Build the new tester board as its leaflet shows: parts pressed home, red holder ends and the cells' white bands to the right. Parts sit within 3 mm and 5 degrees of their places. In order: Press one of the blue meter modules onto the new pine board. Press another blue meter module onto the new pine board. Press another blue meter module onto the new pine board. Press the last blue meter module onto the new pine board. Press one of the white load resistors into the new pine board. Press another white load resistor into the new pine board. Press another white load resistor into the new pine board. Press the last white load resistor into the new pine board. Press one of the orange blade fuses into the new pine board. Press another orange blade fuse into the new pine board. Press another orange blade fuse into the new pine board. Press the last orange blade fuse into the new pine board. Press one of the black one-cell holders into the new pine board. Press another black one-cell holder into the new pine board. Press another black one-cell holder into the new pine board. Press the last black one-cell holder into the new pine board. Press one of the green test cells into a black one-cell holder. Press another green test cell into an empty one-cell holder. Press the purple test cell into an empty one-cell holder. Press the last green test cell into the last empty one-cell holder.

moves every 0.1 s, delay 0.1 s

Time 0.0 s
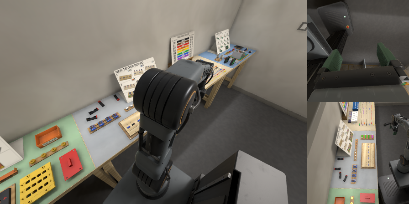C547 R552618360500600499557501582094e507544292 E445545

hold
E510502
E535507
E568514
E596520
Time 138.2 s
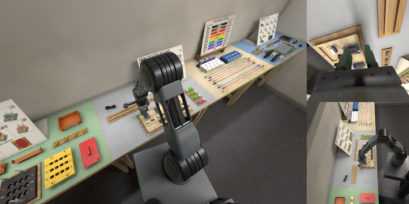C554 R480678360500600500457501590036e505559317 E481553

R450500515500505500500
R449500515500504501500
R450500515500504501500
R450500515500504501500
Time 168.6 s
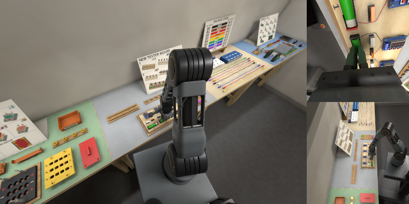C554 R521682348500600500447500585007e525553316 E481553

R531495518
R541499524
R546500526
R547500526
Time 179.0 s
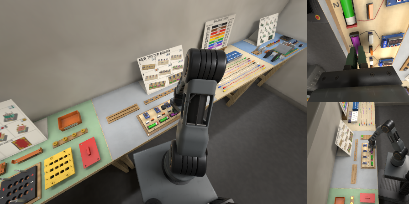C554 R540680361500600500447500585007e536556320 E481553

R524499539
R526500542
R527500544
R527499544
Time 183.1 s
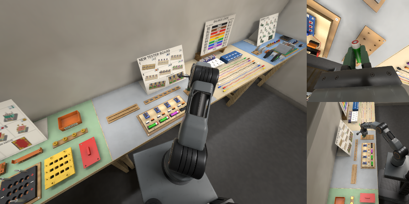C554 R573678411500600501533499594016e552584341 E481553

R491500478499539500500
R491500478499539500500
R492500477500539501500
R492500478500540501500
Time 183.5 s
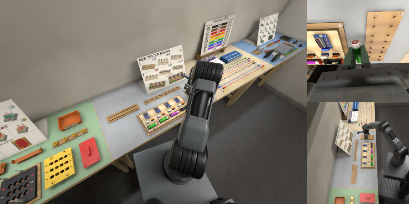C554 R570678401501600500580500560016e550576337 E481553

R492500478499540500500
R491500478499539500500
R491500478500539500500
R492500478500539500500
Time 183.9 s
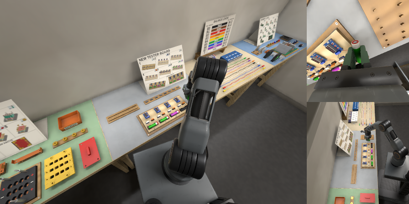C554 R566678391500600500600500504016e548569332 E481553

R492500478500539501500
R492500478500540501500
R492500477499539500500
R492502478499534500500
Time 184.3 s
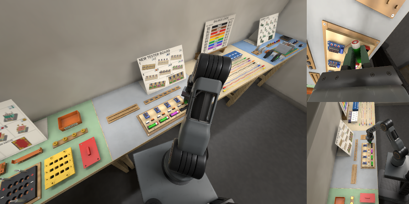C554 R562678382500600500585500448016e547564327 E481553

R492504479500527500500
R494506483500519501500
R496507489500511501500
R498505495500505500500
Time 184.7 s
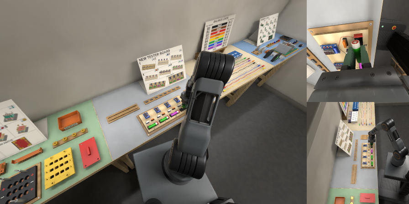C554 R559679373500600500557500418016e546561324 E481553

R499502498
hold
hold
R500503501
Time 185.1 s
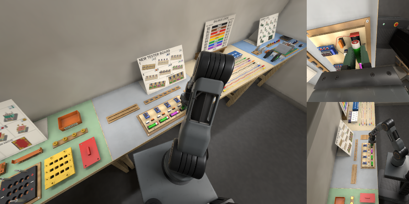C554 R559681371500600500553500415016e546561325 E481553

R500505502500500499500
R500507502
R500506501
R500506500
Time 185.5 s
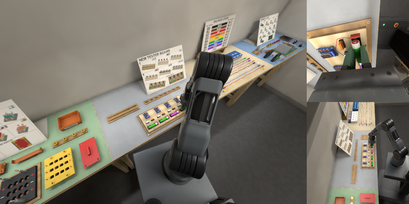C554 R559683372501600500553499415016e546562326 E481553

R500505500
R500504500
R499503500500500500510
R499503500500500500507
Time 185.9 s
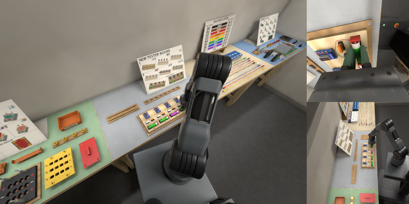C554 R559685372501600500553500415016e546563327 E481553

hold
R499501499
hold
hold
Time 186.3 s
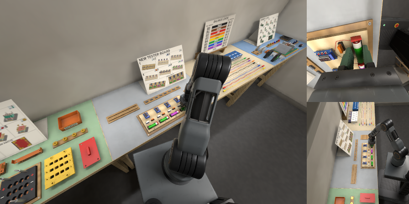C554 R559685372501600500553499415026e546564327 E481553

R500500500
R500494500
R500488500500500500483
R500490500
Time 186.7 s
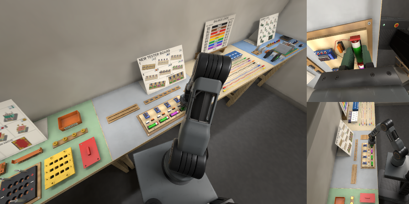C554 R559684372501600500553499415023e546563327 E481553

R500496500
hold
R500500500
R500503500
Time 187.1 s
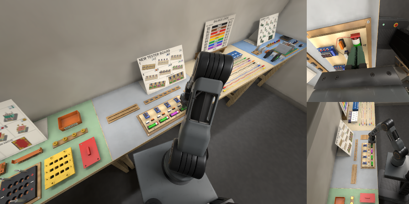C554 R559682372501600500553499415003e545561325 E481553

R500506500
R500507500
R500508500
R500507500
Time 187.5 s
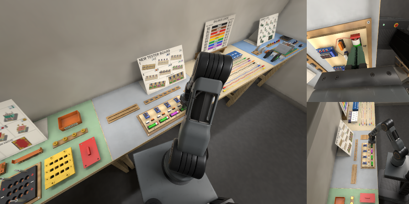C554 R559683372501600500553500415003e546562326 E481553

R500503500500500500505
R500500500
R500498500
hold
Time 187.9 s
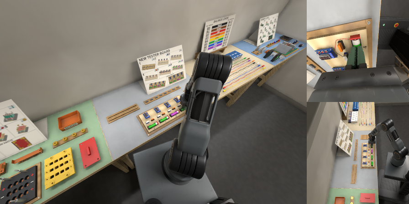C554 R559684372501600500553499415006e546563327 E481553

R500498500
hold
hold
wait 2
R500493500
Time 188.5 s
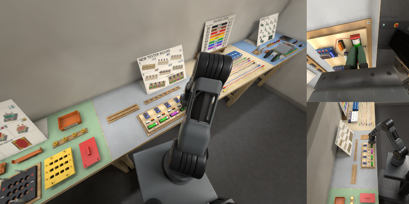C554 R559683372501600500553499415007e546562326 E481553

R500484501500500500540
R498474503500500500540
R497468507500500500540
R495464514500500500540
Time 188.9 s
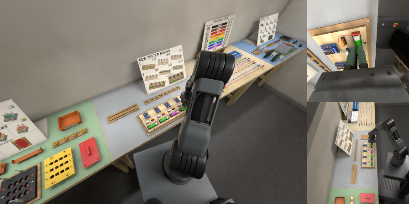C554 R558677372501600500553499415007e545559323 E481553

R493463519500500500540
R493467520500500500540
R494474518500500500540
R496482513500500501540
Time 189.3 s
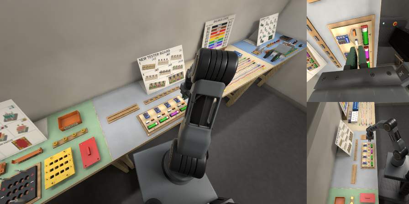C554 R556662380501600500553500415008e541555318 E481553

R497488508500500501540
R499494504500500500533
hold
hold
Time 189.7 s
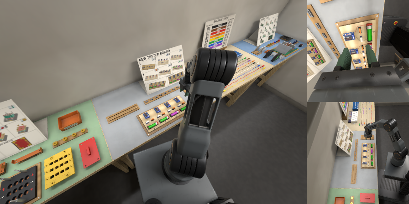C554 R555656384500600500553500415045e540554317 E481553

hold
hold
hold
hold
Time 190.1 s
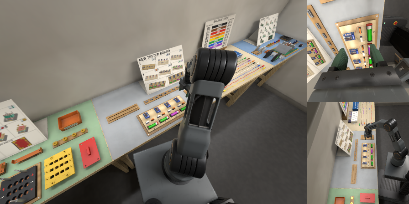C554 R555656384501600500553500415060e540554317 E481553

hold
hold
hold
hold
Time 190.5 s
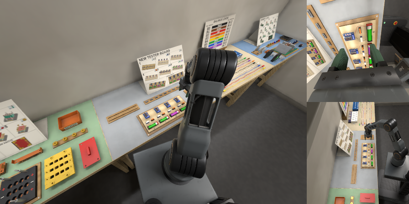C554 R555656384501600500553500415060e540554317 E481553

hold
hold
hold
hold
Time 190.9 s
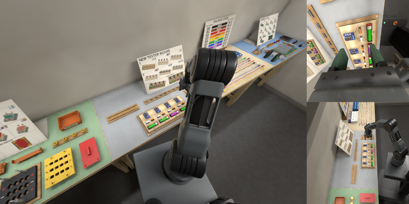C554 R555656384501600500553500415060e540554317 E481553

done
